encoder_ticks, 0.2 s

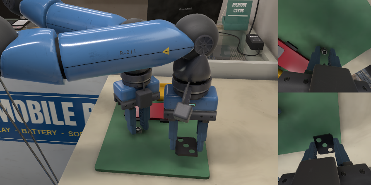R joints -5 15 79 0 -93 -71, 526 -177 62, 0 0 -100, 97 -24 0, 44. L joints -38 16 70 0 -87 -32, 439 -62 29, 0 0 -100, -94 -35 0, 23. Torso joints 830. Base. Camera 383 -601 438, 10 86 -50, 99 -12 -2
1992,2214,2947,2049,985,1237,44,1618,2234,2850,2046,1063,1685,23,830,0,0,2048

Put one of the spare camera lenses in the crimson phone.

1992,2214,2947,2049,985,1237,33,1618,2236,2847,2046,1064,1685,6,830,0,0,2048
